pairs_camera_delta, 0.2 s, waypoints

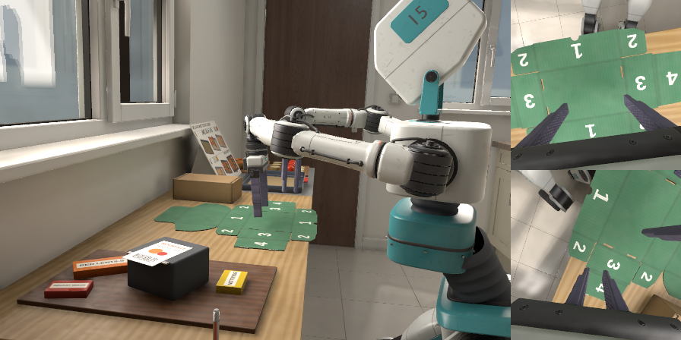R 122 66 1541, -5 99 15, -99 -3 -14, 30. L 18 117 1355, 7 99 14, -16 15 -98, 128. Base. Camera 1163, 3 -99 -16

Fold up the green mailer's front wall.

R: position x=-9 y=+30 z=-2 rotation rx=-0.1 ry=+12.1 rz=+2.7 grip=-30 | L: position x=+1 y=+23 z=+7 rotation rx=+0.4 ry=-0.8 rz=+0.1 | base forward=+0 left=+0 turn_left=+0.0
